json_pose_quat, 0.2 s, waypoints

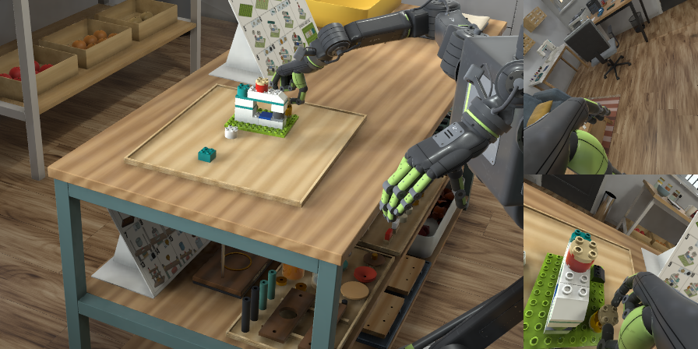R 352 -553 52, 9 5 -99, 59 -81 1, 15, tips 17 26 107, 17 67 108, 6 45 63, -10 43 56, -22 42 51. L 356 354 294, 0 0 -100, -100 0 0, 96, tips 15 12 123, 21 -106 124, 4 -106 125, -13 -107 122, -28 -104 102. Base. Camera 817 1325 912, -19 -85 -49, -98 19 4
{"right": {"position": [0.352, -0.553, 0.052], "rotation": [0.011, -0.949, -0.311, -0.051], "gripper": 0.015, "thumb": [0.017, 0.026, 0.107], "index": [0.017, 0.067, 0.108], "middle": [0.006, 0.045, 0.063], "ring": [-0.010, 0.043, 0.056], "little": [-0.022, 0.042, 0.051]}, "left": {"position": [0.356, 0.354, 0.294], "rotation": [0.000, 0.708, -0.706, 0.001], "gripper": 0.096, "thumb": [0.015, 0.012, 0.123], "index": [0.021, -0.106, 0.124], "middle": [0.004, -0.106, 0.125], "ring": [-0.013, -0.107, 0.122], "little": [-0.028, -0.104, 0.102]}, "base": [0.000, 0.000, 0.000]}

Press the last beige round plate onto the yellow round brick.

{"right": {"position": [0.351, -0.552, 0.048], "rotation": [0.012, -0.948, -0.314, -0.051], "gripper": 0.000, "thumb": [0.017, 0.030, 0.105], "index": [0.018, 0.062, 0.106], "little": [-0.021, 0.042, 0.052]}}
